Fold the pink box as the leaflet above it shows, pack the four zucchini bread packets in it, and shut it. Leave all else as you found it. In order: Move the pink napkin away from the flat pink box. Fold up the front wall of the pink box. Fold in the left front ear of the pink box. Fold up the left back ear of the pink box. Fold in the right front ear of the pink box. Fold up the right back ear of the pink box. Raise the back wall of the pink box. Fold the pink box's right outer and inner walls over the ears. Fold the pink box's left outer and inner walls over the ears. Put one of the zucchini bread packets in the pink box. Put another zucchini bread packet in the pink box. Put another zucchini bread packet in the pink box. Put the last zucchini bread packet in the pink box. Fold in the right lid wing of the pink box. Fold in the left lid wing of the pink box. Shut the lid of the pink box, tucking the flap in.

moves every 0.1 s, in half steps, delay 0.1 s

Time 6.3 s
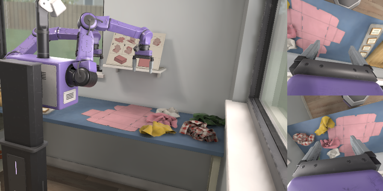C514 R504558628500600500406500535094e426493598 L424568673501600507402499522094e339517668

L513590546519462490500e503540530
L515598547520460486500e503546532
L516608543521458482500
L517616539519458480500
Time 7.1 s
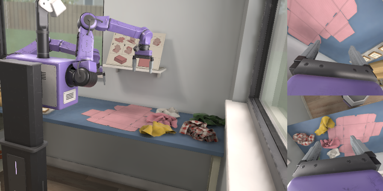C514 R504558628500600500406500535094e426493598 L429601684511596527404517480094e341532677

L539630476500466451500e497572528
L558610465497474437500e494570525
L591574454495490420500e492572523
L625518442497512403500e487570521
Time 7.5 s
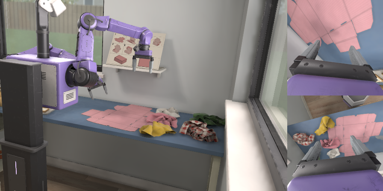C514 R504558628500600500406500535094e426493598 L437618681533589531417543466094e340543681

L646458424497538392500e481564520
L644408397498560390500e477554517
L617382364496580396500e473552516
L577380334497592409500e474554514
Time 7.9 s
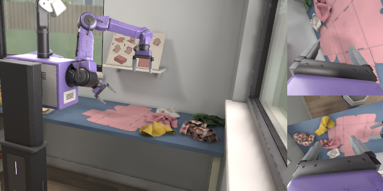C514 R504558628500600500406500535094e426493598 L458610668580558517445581480094e338552684

L530398310498602425500e474550512
L481430298501610445500e474554512
L439468302508612465500e473552510
Re500500500 L405510316518612486500e473552508
